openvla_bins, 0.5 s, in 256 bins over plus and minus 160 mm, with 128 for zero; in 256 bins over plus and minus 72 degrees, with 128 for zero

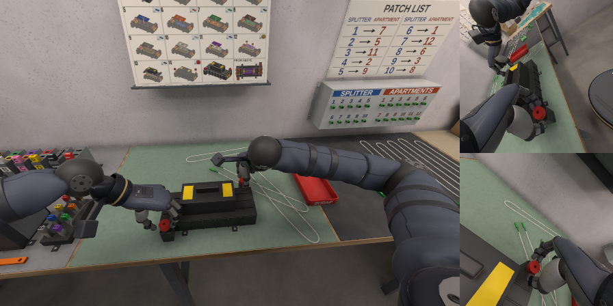R 44 86 607, -1 78 63, -14 -62 77, 31, tips 15 24 124, 23 70 125, 7 70 125, -10 41 66, -21 39 59. L -174 184 485, 0 78 62, -94 21 -26, 31, tips 15 -24 124, 24 -70 125, 6 -70 125, -10 -40 66, -21 -39 59. Base. Head -20 39. Camera 518, 0 -78 -62

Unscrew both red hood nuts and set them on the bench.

128 128 128 128 149 144 57 128 131 128 128 125 128 128 125 128 128 128 128 128 128 128 128 128 128 128 149 144 69 128 124 128 128 129 128 128 130 128 128 128 128 128 128 128 128 128 128 128 128
